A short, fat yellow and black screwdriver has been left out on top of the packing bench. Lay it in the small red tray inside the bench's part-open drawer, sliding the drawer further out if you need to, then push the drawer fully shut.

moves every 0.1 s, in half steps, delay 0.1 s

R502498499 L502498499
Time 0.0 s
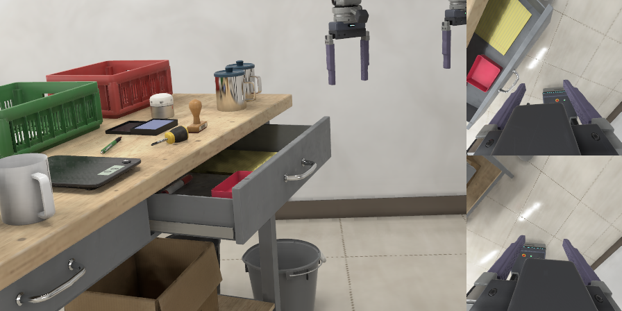C515 R644573680500600500593500536080e653510657 L565573650500600500593500536080e574510627

L498498494500504503500
L491496484501508510491
L483496467501516520500
L475490453501526528484
R500496497 L466484442500534537500
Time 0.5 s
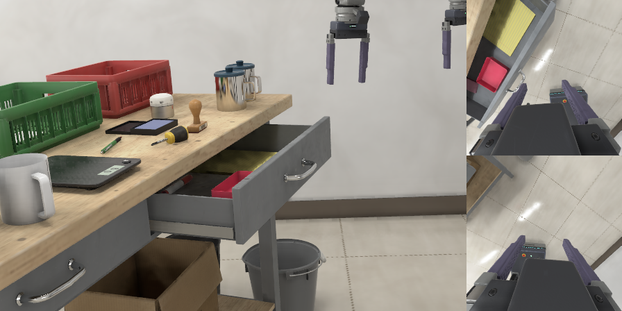C515 R644573681500600500593500536080e653510657 L562573646490600501596509528070e576510623

L462476437501536541492
L464472439501536541500
L465466441501536541492
L465460441500536543500
L465454441500536543493
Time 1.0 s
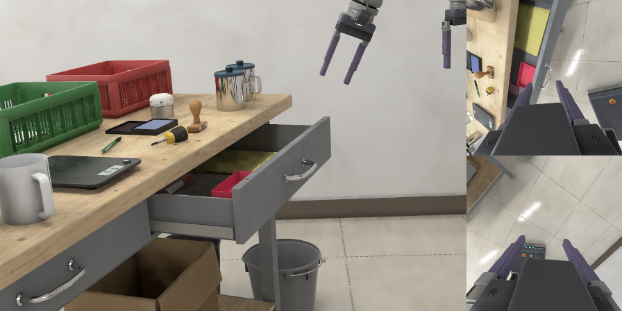C515 R644573680500600500593500536080e653510657 L552567631457590511590543497049e586510603

L465450441501536541500
L467448444501534538500
L474454454502528533500
L483466467501520523500
L491480484500510513500
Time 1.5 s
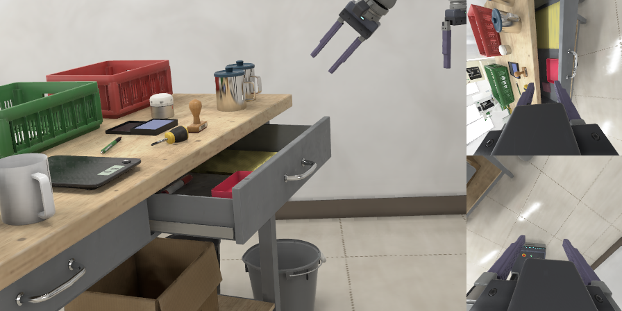C515 R644573680500600500593500536080e653510657 L544555617436572528567570474042e593510578

L498490494500504506497
L500494500500500503497
L502496499500500500497
L502498499500500500497
hold
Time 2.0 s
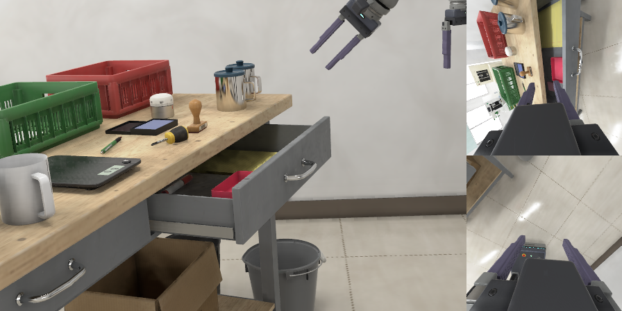C515 R644573680500600500593500536080e653510657 L543554616434569530563572472039e594510574

hold
hold
hold
L499498498
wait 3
R500500500 L502500499
R500508500e500510500 L502506499e502510499
R500518500e500520500 L500516497e502520499
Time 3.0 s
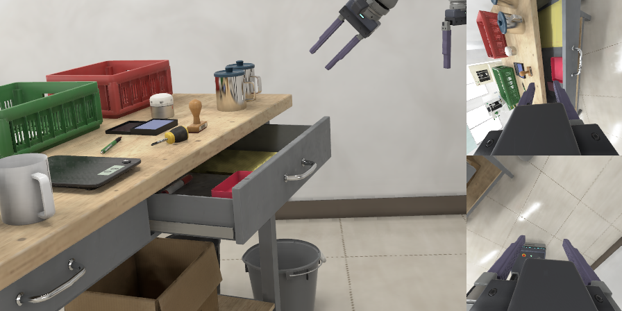C515 R644573680500600500593500536080e653510657 L543554616434569529563572472039e594510574

R500528497e500530500 L500528497e500530497
R500538497e502538499 L502538499e500538500
R502546499e500544500 L500546500e498544501
R500552500e500546500 L500552500e496546501
R500556500e500546500 L500556500e494546502
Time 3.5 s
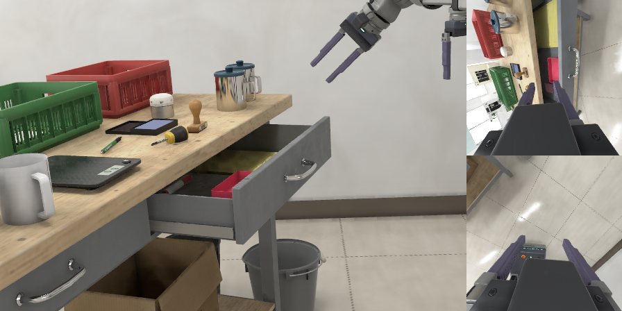C515 R644582680500600500593500536080e653519657 L543562616434569529563572472039e594519574

R499558498e500546500 L502554499501500502500e496546501
R502556499e500544500 L502550499e499544498
R502558499e500546500 L500550497e499546498
R502556499e500544500 L502550499e498544501
R500558500e500546500 L502550499e498546501
